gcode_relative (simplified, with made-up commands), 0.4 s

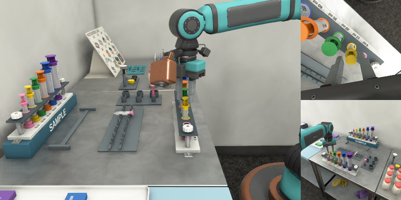R 592 -56 136, 0 0 -100, -50 86 0, 32. Camera 941 641 430, -29 -88 -36, -94 33 -4

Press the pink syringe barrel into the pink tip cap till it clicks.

G91 G1 X2.3 Y-3.0 Z21.8 A0.1 B-0.4 C-1.5 S32.3
